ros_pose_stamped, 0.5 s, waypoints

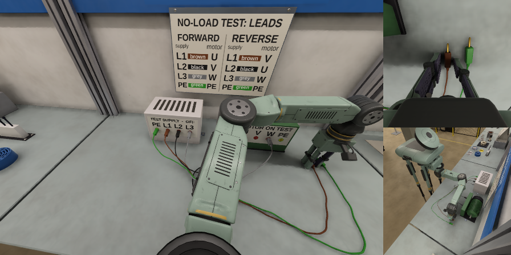R 628 -429 20, 0 0 -100, -1 -100 0, 28. Base. Head 7 40. Camera 241 10 477, 76 9 -64, 12 -99 0
pose: {position: {x: 0.6282, y: -0.4288, z: 0.0198}, orientation: {x: 1.000, y: -0.003, z: -0.001, w: 0.001}}
gripper: {position: 0.0283}
base: {forward: 0.0000, left: 0.0000, turn_left: 0.000}
head: {pan: 0.121, tilt: 0.693}

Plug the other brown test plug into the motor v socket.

pose: {position: {x: 0.6282, y: -0.4289, z: 0.0201}, orientation: {x: 1.000, y: -0.003, z: -0.001, w: 0.001}}
gripper: {position: 0.0003}
